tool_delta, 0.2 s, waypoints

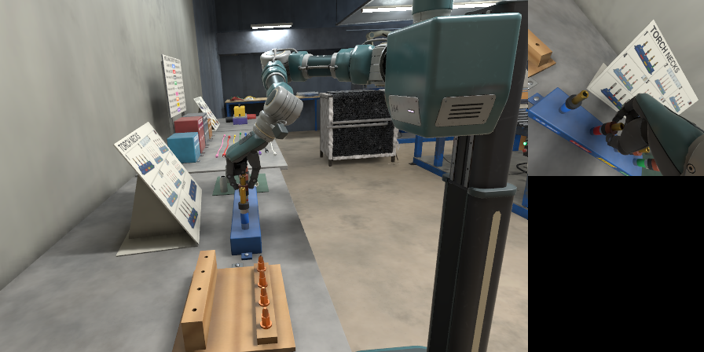R -66 254 784, -3 98 19, -100 -1 -6, 11, tips 15 29 125, 15 65 126, 7 44 67, -10 40 61, -21 41 55. Base. Camera 1180, -2 29 96, 100 5 0

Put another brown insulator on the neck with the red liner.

R500500500500500500501t500499500i500502500m500500501r500500500l500499500 B500500500
